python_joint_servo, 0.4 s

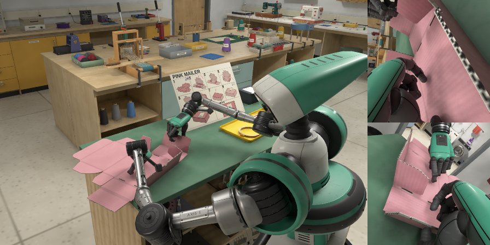R joints 72 35 -43 61 104 -82 -67, 619 -169 43, 4 27 -96, 13 95 27, 18, tips 16 23 106, 17 68 106, 7 43 72, -10 40 64, -21 39 57. L joints 70 29 -56 83 66 -56 -50, 655 50 9, 50 6 -86, -15 99 -2, 40, tips 14 -9 114, 15 -85 116, 6 -43 74, -10 -40 66, -21 -39 60. Torso joints 193. Base. Camera -133 835 734, 52 -74 -43, -82 -58 0
right.servo_j([1.265, 0.609, -0.749, 1.072, 1.807, -1.431, -1.176])
right.gripper.move(0.018)
right.move_thumb(0.016, 0.023, 0.106)
right.move_index(0.017, 0.068, 0.106)
right.move_middle(0.007, 0.043, 0.072)
right.move_ring(-0.010, 0.040, 0.064)
right.move_little(-0.021, 0.039, 0.057)
left.servo_j([1.220, 0.511, -0.972, 1.452, 1.152, -0.976, -0.875])
left.gripper.move(0.040)
left.move_thumb(0.014, -0.009, 0.114)
left.move_index(0.015, -0.085, 0.116)
left.move_middle(0.006, -0.043, 0.074)
left.move_ring(-0.010, -0.040, 0.066)
left.move_little(-0.021, -0.039, 0.060)
torso.move(0.193)
base.move(0.000, 0.000, 0.000)

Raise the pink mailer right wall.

right.servo_j([1.306, 0.579, -0.772, 1.019, 1.790, -1.485, -1.214])
right.gripper.move(0.002)
right.move_thumb(0.017, 0.035, 0.103)
right.move_index(0.019, 0.060, 0.102)
right.move_middle(0.007, 0.044, 0.067)
right.move_ring(-0.010, 0.040, 0.059)
right.move_little(-0.020, 0.040, 0.054)
left.servo_j([1.210, 0.499, -0.987, 1.422, 1.148, -0.973, -0.885])
left.gripper.move(0.049)
left.move_thumb(0.021, -0.006, 0.114)
left.move_index(0.019, -0.096, 0.118)
left.move_middle(0.006, -0.043, 0.075)
torso.move(0.192)
